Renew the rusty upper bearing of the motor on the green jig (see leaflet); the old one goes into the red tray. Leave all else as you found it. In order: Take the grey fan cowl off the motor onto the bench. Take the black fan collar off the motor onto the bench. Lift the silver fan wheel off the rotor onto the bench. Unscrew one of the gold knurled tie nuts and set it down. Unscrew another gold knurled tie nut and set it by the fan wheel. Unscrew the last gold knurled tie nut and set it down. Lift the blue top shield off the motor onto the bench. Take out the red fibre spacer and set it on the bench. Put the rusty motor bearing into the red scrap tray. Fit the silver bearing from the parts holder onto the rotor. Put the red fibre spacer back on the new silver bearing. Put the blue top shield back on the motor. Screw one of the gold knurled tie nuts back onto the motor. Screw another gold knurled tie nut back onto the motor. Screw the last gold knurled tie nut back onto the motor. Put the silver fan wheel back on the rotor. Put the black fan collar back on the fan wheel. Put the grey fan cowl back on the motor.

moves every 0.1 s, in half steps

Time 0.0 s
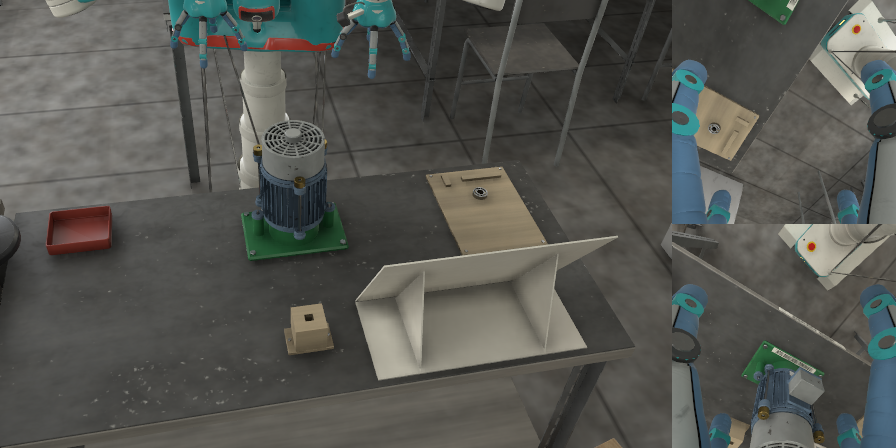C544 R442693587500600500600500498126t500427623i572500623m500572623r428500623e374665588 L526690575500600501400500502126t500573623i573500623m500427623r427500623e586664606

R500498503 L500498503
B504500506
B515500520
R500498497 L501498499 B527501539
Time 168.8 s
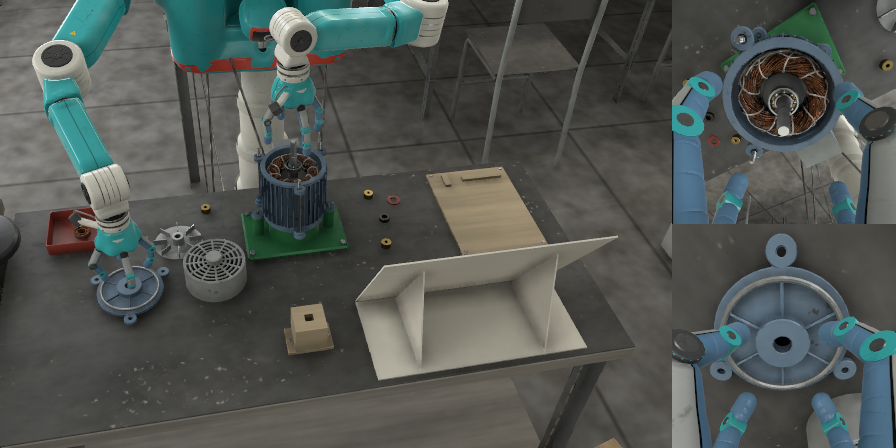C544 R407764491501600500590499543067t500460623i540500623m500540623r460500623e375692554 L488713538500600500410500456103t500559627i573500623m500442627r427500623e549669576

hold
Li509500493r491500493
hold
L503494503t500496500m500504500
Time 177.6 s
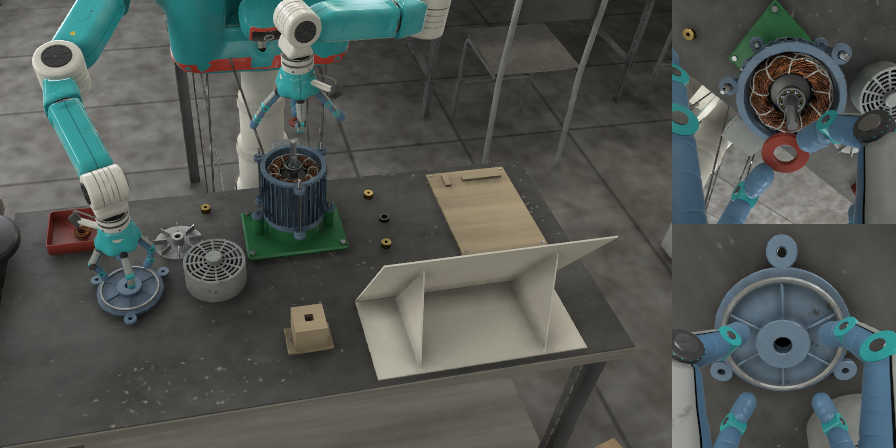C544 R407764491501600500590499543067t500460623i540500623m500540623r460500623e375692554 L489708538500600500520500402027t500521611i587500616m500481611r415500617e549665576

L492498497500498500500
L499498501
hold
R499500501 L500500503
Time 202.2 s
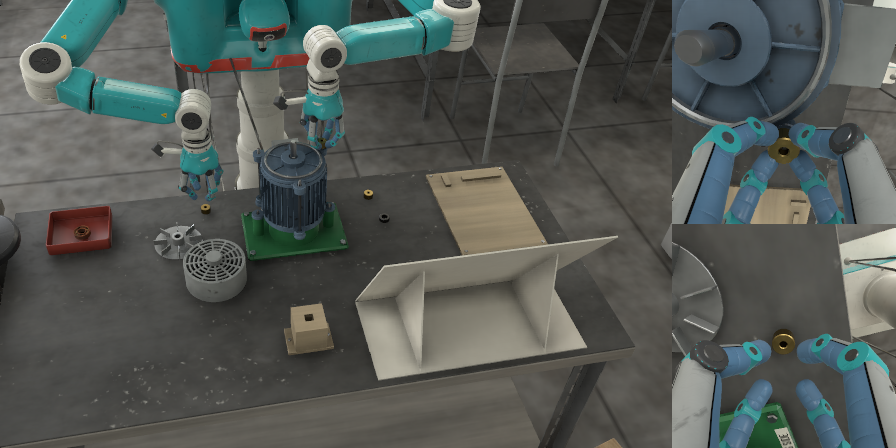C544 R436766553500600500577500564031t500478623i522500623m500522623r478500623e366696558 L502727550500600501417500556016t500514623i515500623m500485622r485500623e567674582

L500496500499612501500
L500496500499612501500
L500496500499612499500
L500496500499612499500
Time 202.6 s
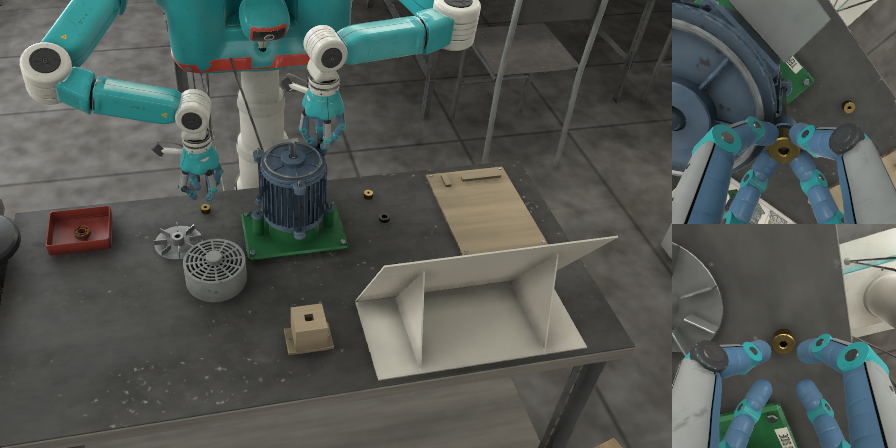C544 R436766553500600500577500564031t500478623i522500623m500522623r478500623e366696558 L502727550500600500486500599016t500514623i515500623m500485622r485500623e567673583

L499496501500612500500
L500496500500612500500
L499496501500612500500t500484491i477500487m501521488r521500488
L499496501499604501500t500490495i485500493m501513493r513500493
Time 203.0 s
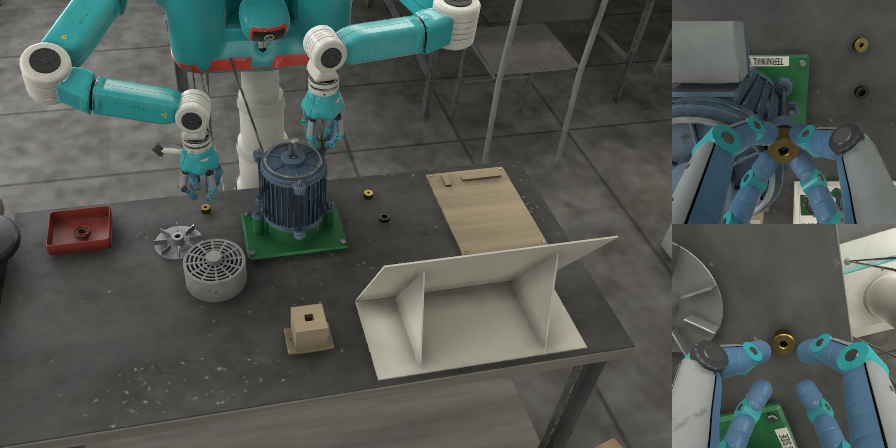C544 R436766553500600500577500564031t500478623i522500623m500522623r478500623e366696558 L502727550500600500563500577016t500515623i515500623m500485622r485500623e567673582

L499496501499564501500t500497499i495500498m500505498r505500498
L499494501500514500500t500501500i501500500m500499500r499500500
L499494501500456500500t500502500i502500500m500498500r498500500
L499494501500412500500t500503499i503500499m500497499r497500499
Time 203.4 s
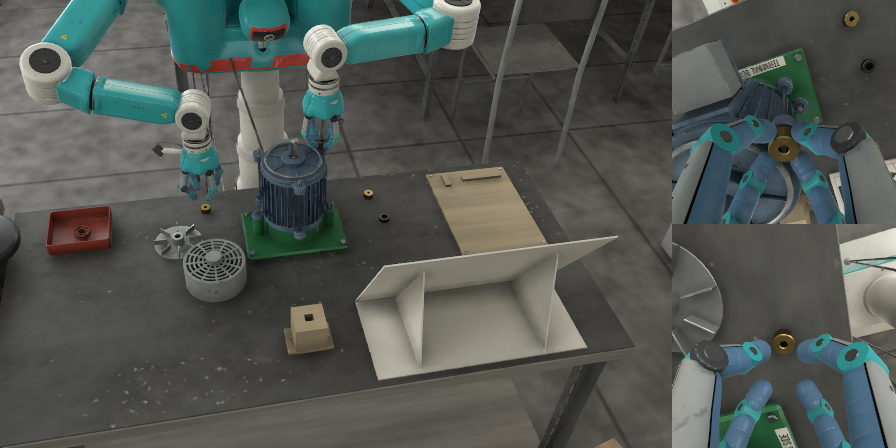C544 R436766553500600500577500564031t500478623i522500623m500522623r478500623e366696558 L502727550499600500574500568020t500517624i517500624m500483623r483500623e567673583

L499494501500392500500t500503499i503500499m500496499r496500499
L499494501501390499500t500505499i505500499m500496500r495500500
L501496501501390499500t500503500i504500500m500496501
L501498501500388500500
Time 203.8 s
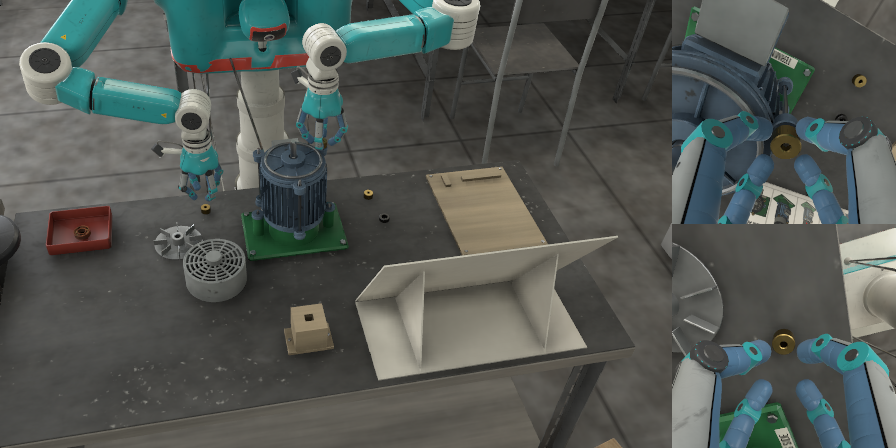C544 R436766553500600500577500564031t500478623i522500623m500522623r478500623e366696558 L502726550500600500502500600029t500522623i521500623m500480622r479500623e567673582

L500498503500388500500
L500498503500388500500
L500498503500388500500
L500498503500388500500
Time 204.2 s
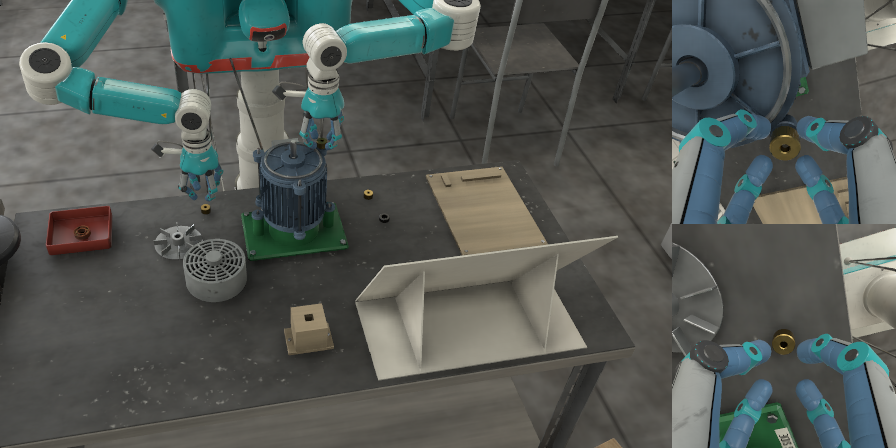C544 R436766553500600500577500564031t500478623i522500623m500522623r478500623e366696558 L502726550500600500427500569030t500522623i522500623m500478623r478500623e567673582

L500496503500388500500
L499496501500390500500
L499498501500390500500
L500498500500388500500
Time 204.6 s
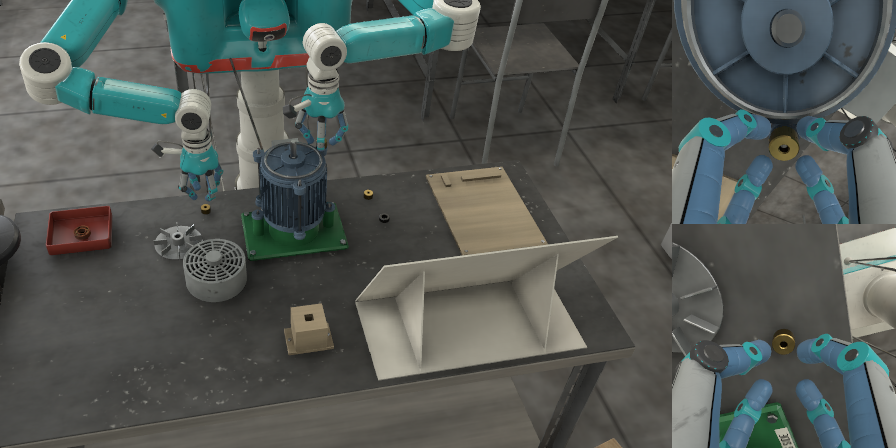C544 R436766553500600500577500564031t500478623i522500623m500522623r478500623e366696558 L502726550500600500400500493030t500522623i522500623m500478623r478500623e567674582

L501496501500388500500
L500496503500388500500
L500498503500388500500
L499498501500390500500
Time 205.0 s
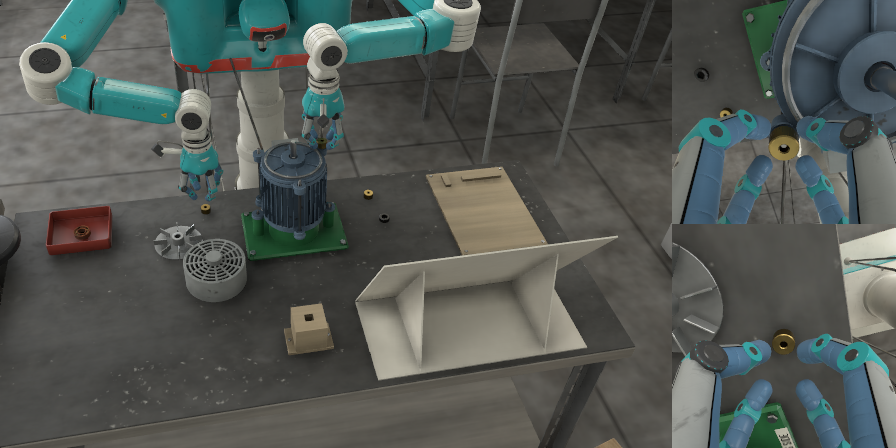C544 R436766553500600500577500564031t500478623i522500623m500522623r478500623e366696558 L502726550500600500438500422030t500522623i522500623m500478623r478500623e567674583

L499496501500390500500
L499496501500388500500
L500498503500388500500
L500498503500388500500
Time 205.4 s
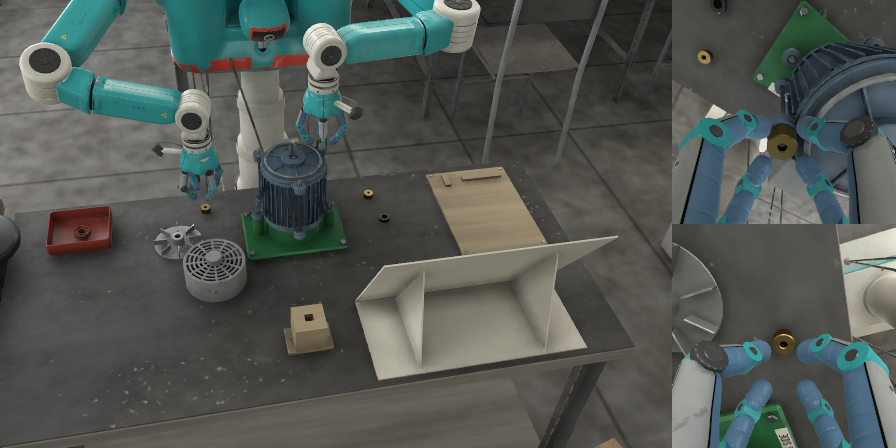C544 R436766553500600500577500564031t500478623i522500623m500522623r478500623e366696558 L502726550500600500515500401030t500522623i522500623m500478623r478500623e567675583

L501498501500388500500
L500498500501388501500
L499498501501388501500e500498500
L500496503501390499500
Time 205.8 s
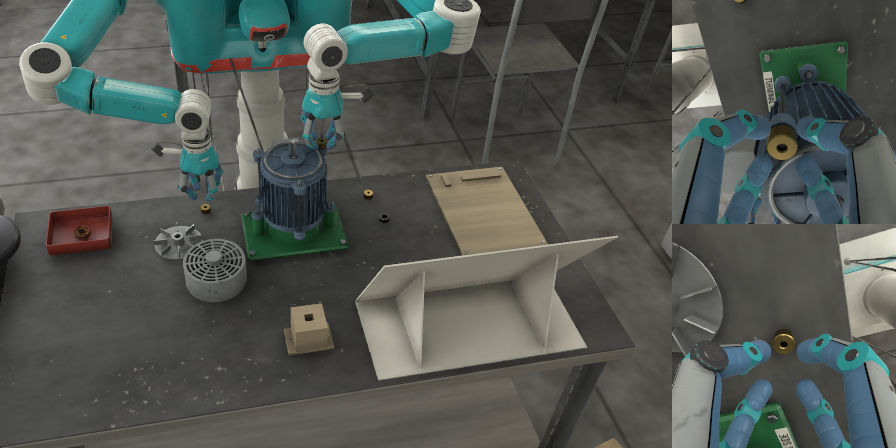C544 R436766553500600500577500564031t500478623i522500623m500522623r478500623e366696558 L502726550499600500583501445030t500522623i522500623m500478623r478500623e567675583

L500496503501390499500
L499500501500396500500t500496500i496500500m500504500r503500500
L499502501500432500500t500495500i495500500m500505500r504500500
L500502503500474500500t500495500
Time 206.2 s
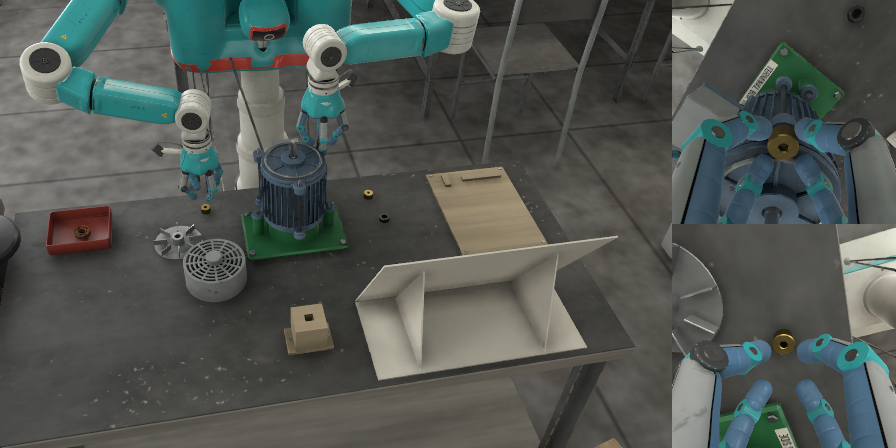C544 R436766553500600500577500564031t500478623i522500623m500522623r478500623e366696558 L502727550500600500599500511025t500519623i520500623m500481623r480500623e567675583

Lt500495500i495500500m500505500r504500500
Lt500495500i495500500m500505500r504500500
L499498501t500501500i495500500m500505500r504500500
Li500500499m500500499r504500500
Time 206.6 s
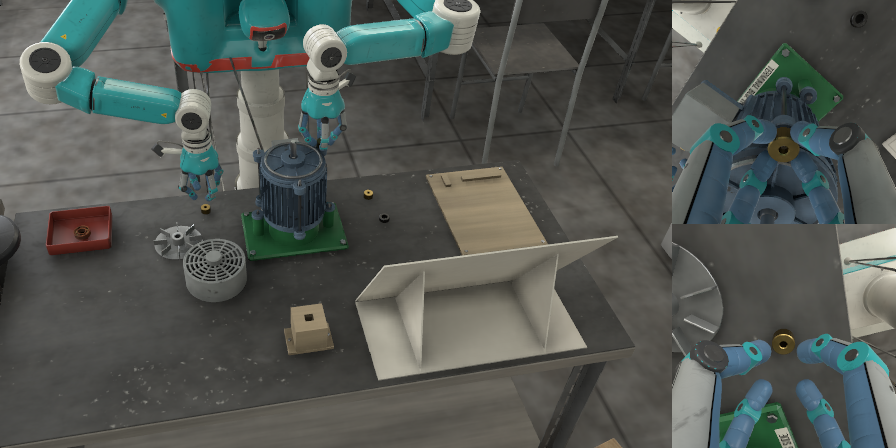C544 R436766553500600500577500564031t500478623i522500623m500522623r478500623e366696558 L502727550500600500599500513019t500516624i516500624m500484624r483500623e567676583

L500498500500508500500t500494498i493500497m500507497r505500498
L500498500500546500500t500486493i483500491m500516491r514500492
L499498501500586500500t500481490i474500485m500525485r523500486
L499498501499608501500t500481489i473500483m500527483r524500484
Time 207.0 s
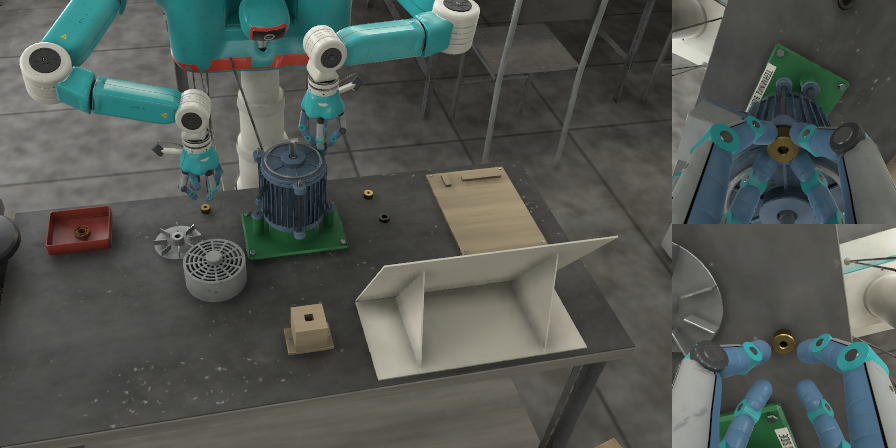C544 R436766553500600500577500564031t500478623i522500623m500522623r478500623e366696558 L502727550500600501598500480016t500515623i515500623m500485623r486500622e567675582

L499498501499612501500t500484491i477500486m500523486r520500488
L499496501499612499500t500486493i480500489m500520489r517500491
L500496500499612499500t500487493i481500489m500519489r516500491
L500498500499612501500
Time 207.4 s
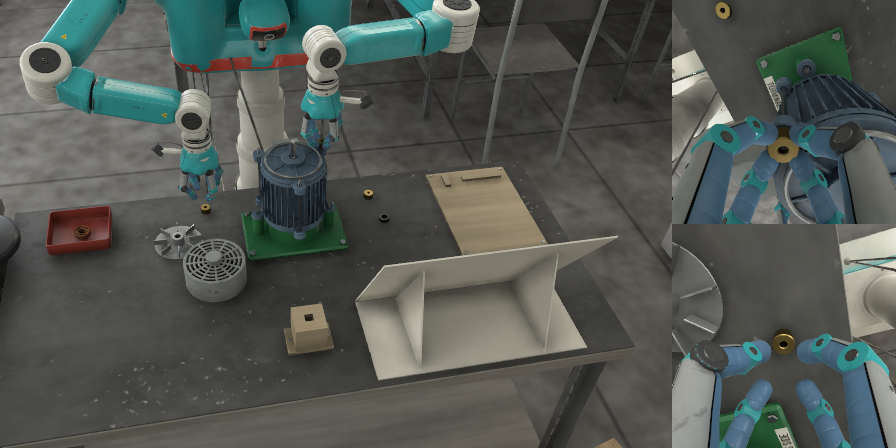C544 R436766553500600500577500564031t500478623i522500623m500522623r478500623e366696558 L502727550500600500551500414016t500515623i515500623m500485623r486500622e567675582

L500498500499612501500t500486492i479500488m500520488r517500490
L500496500500612500500t500484491i477500486m500523486r519500488
L500496500500612500500t500482490i475500484m500525484r522500486
L500498500499612501500i474499483m500526483r523499485
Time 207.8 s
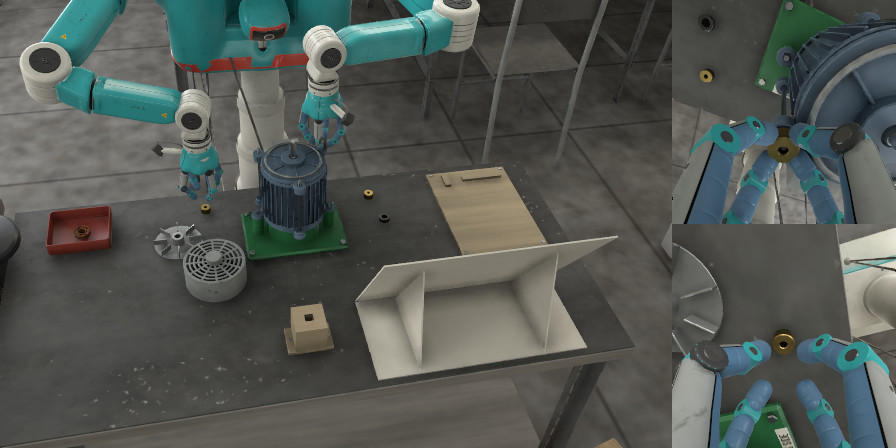C544 R436766553500600500577500564031t500478623i522500623m500522623r478500623e366696558 L502727550500600501471501404016t500514623i515500623m500485623r486500622e567674582

L500496500499612501500
L500496500497612500500i474499484r523499486
L500496500499612499500
L500496500500612500500
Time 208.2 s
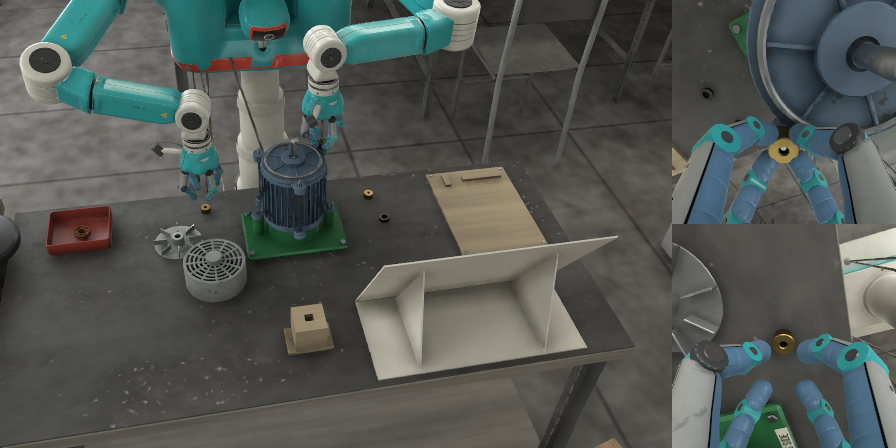C544 R436766553500600500577500564031t500478623i522500623m500522623r478500623e366696558 L502727550500600500410500457016t500514623i515500623m500485623r486500622e567674583

L500496500500612500500
L500496500499610501500
L500496500499612501500
L500496500500612500500
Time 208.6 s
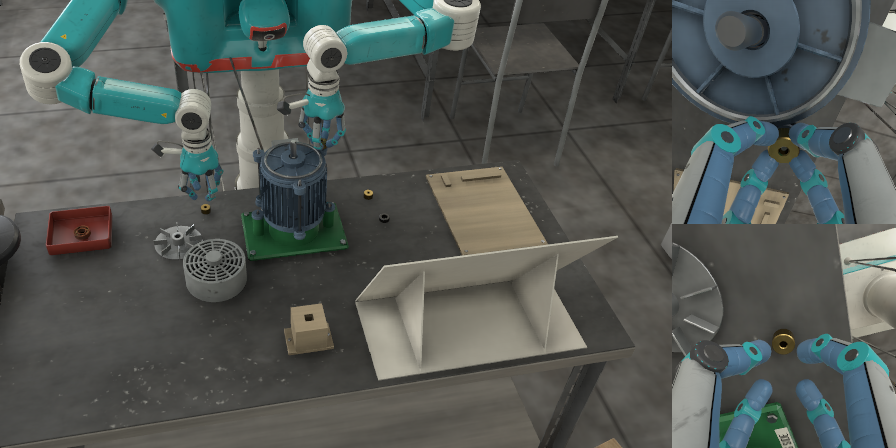C544 R436766553500600500577500564031t500478623i522500623m500522623r478500623e366696558 L502727550500600500407500538016t500515623i515500623m500485623r486500622e567673583

L500496500500612500500
L499496501500612500500t500481489i475499484r523499486
L499496501499612501500i475499484r523499486
L499496501499612501500t500484491i478499487m500523487r519499489
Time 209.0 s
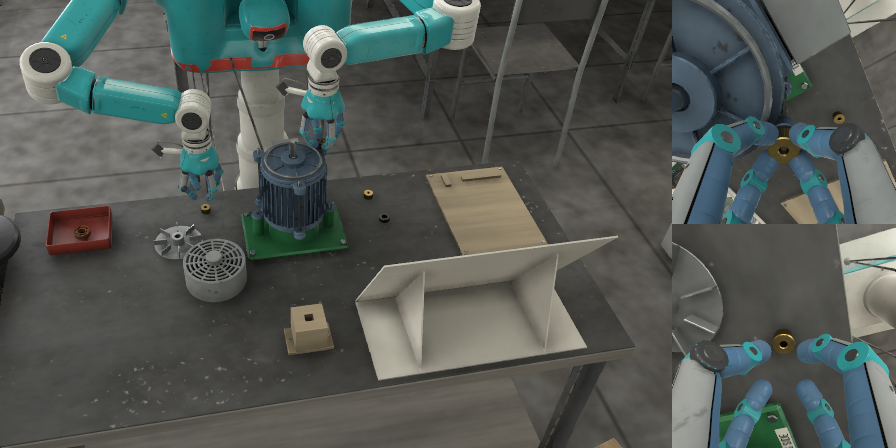C544 R436766553500600500577500564031t500478623i522500623m500522623r478500623e366696558 L502727550500600500465500594016t500515623i515500623m500485623r486500622e567673583

L499496501500612500500t500486493i480498489m500520489r517498491
L499496501499612499500i481498490m500519489r516498491
L499496501500612500500i481498490r516498491
L499498501500612500500t500485492i480498488m499520488r517498490
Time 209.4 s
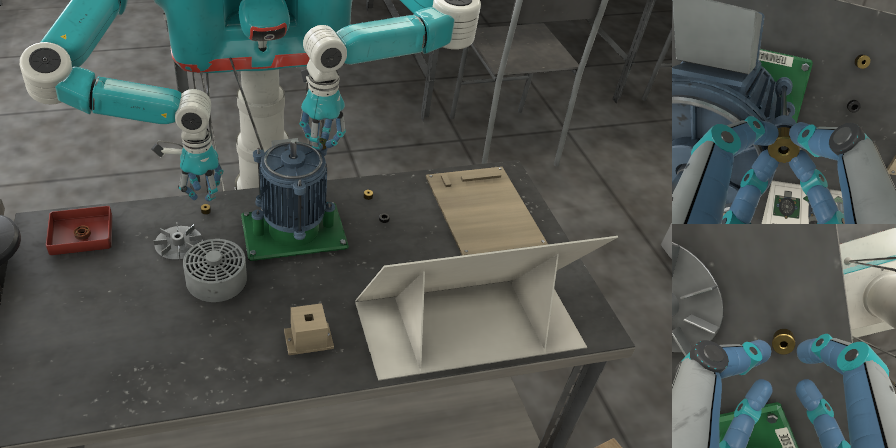C544 R436766553500600500577500564031t500478623i522500623m500522623r478500623e366696558 L502727550500600500546500589016t500515623i515500623m500485623r485500623e567673583

L499498501500604500500t500488494i483499491m500517491r514499493
L499496501499564501500t500496498i494500497m500506497r505500498
L499494501500514500500t500501500i501500500m500499500r499500500
L499494501500458500500t500502500i502500500m500498500r498500500
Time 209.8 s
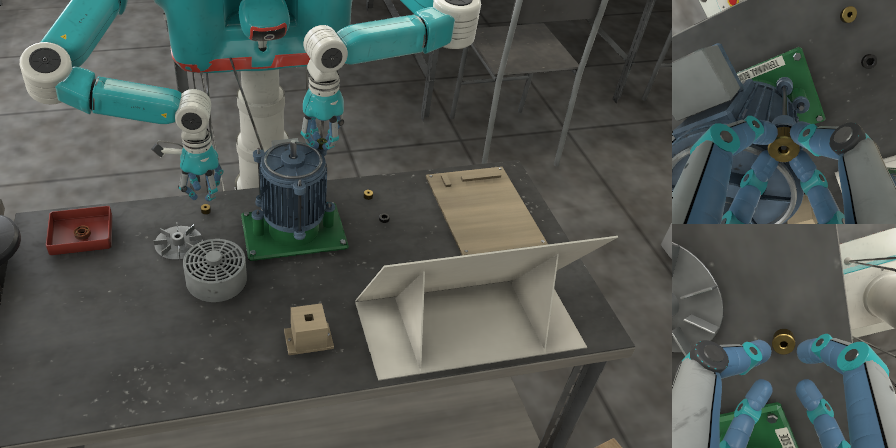C544 R436766553500600500577500564031t500478623i522500623m500522623r478500623e366696558 L502727550500600500581500558018t500516624i516500624m500484623r484500623e567672583

L499494501500412500500t500503500i503500500m500497500r497500500
L500494503500392500500t500504500i504500500m500496500r496500500
L500494503500390500500t500505499i505500500m500495500r495500500
L501496501500388500500t500503500
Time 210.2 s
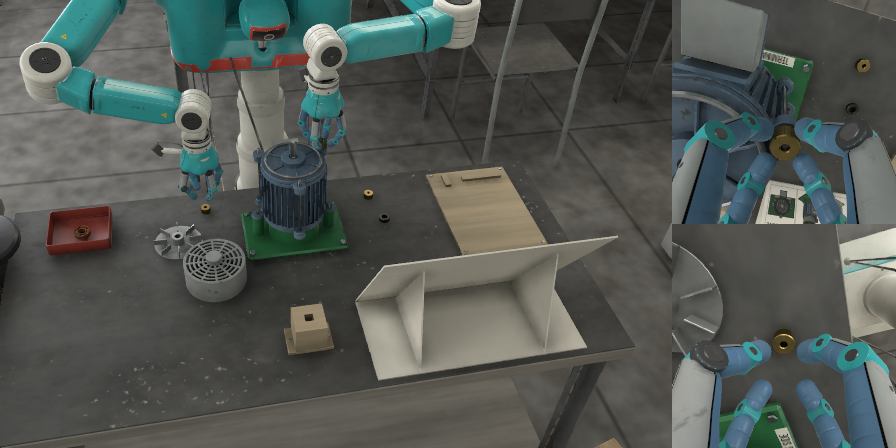C544 R436766553500600500577500564031t500478623i522500623m500522623r478500623e366696558 L502726550499600500523500597027t500521624i520500624m500481623r480500623e567672583

L501498501500388500500i502500500r498500500
L499498501500388500500r499500500
L499496501500388500500
L500496503500388500500
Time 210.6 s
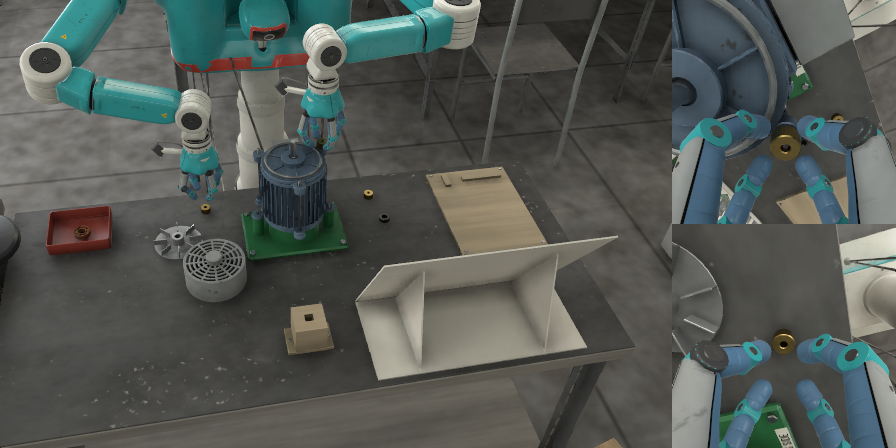C544 R436766553500600500577500564031t500478623i522500623m500522623r478500623e366696558 L502726550500600500443500582030t500522624i522500623m500478623r478500623e567673582

L500498503501390501500
L500498503501390501500
L500498500500388500500
L499496501501388499500
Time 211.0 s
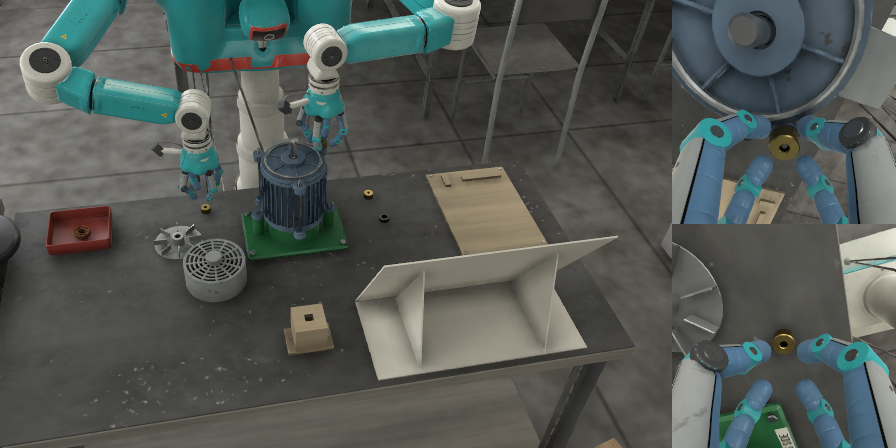C544 R436766553500600500577500564031t500478623i522500623m500522623r478500623e366696558 L502726550500600500401500514030t500522624i522500623m500478623r478500623e567673583

L500496503500388500500
L500498503500388500500
L501498501500388500500
L499496501500390500500
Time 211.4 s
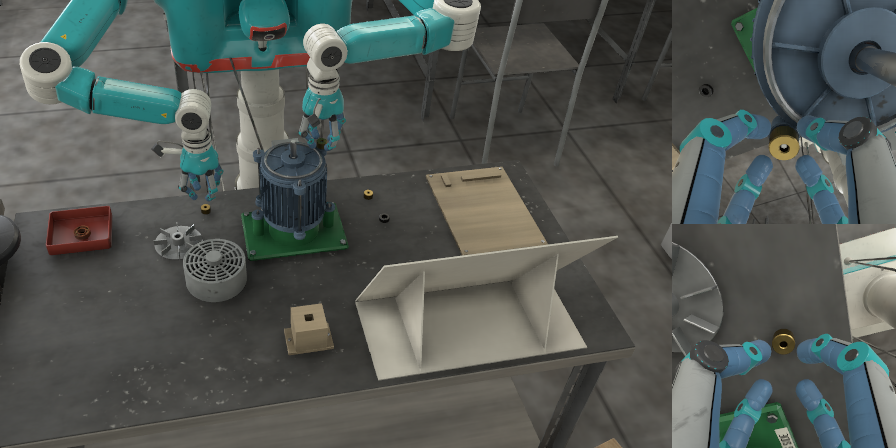C544 R436766553500600500577500564031t500478623i522500623m500522623r478500623e366696558 L502727550500600500423500436030t500522624i522500623m500478623r478500623e567674583

L499496501500390500500
L499498501500388500500
L500498503500388500500e500498500
L500498503500388500500
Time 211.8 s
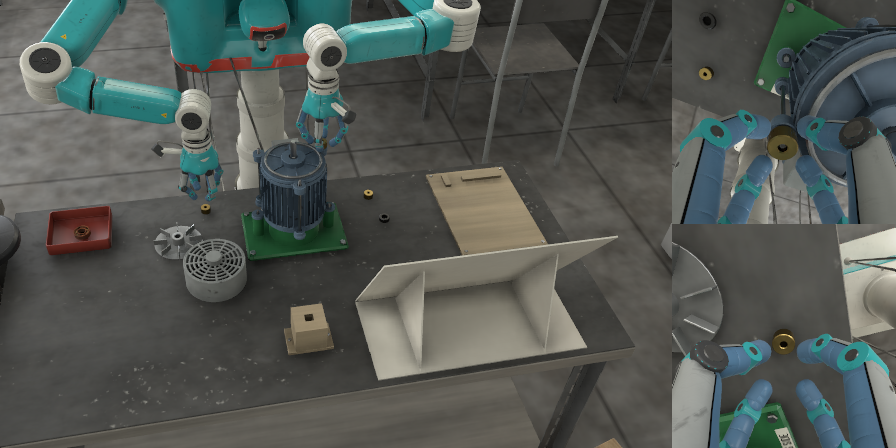C544 R436766553500600500577500564031t500478623i522500623m500522623r478500623e366696558 L502727550500600500495500400030t500522624i522500623m500478623r478500623e567674583

L500496500500388500500
L500496500500390500500
L500498503500390500500
L500498503501388501500
